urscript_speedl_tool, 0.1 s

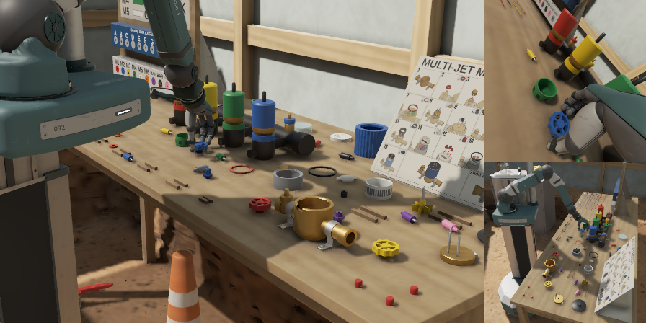R -109 480 1574, 0 100 0, 40 0 92, 57, tips 15 11 125, 24 83 125, 7 83 125. Base. Camera 504, 0 32 95, 100 -1 0

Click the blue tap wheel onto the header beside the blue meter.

speedl(in_tool([0.000, 0.000, 0.000, 0.00, 0.00, 0.00]), a=5)
rq_move(109)
set_thumb([-0.002, 0.035, 0.002])
set_index([-0.001, -0.021, 0.000])
set_middle([-0.001, -0.032, 0.003])
set_base([0.000, 0.000, 0.00])
